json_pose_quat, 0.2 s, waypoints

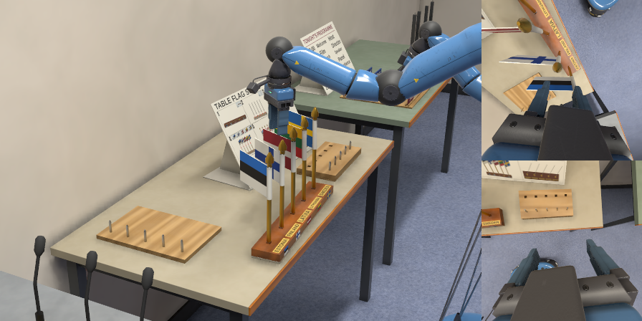R 464 -335 1093, 42 -13 -90, 2 -99 15, 94. L 678 312 1131, -1 2 -100, -71 70 2, 46. Base. Camera 22 2106 1865, 36 -84 -40, -92 -39 -1
{"right": {"position": [0.464, -0.335, 1.093], "rotation": [0.070, 0.975, 0.024, 0.212], "gripper": 0.094}, "left": {"position": [0.678, 0.312, 1.131], "rotation": [0.001, -0.386, 0.922, 0.011], "gripper": 0.046}, "base": [0.000, 0.000, 0.000]}

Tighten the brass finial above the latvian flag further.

{"right": {"position": [0.464, -0.334, 1.093], "rotation": [0.069, 0.975, 0.024, 0.210]}, "left": {"position": [0.685, 0.272, 1.131], "rotation": [0.001, -0.457, 0.889, 0.008]}}
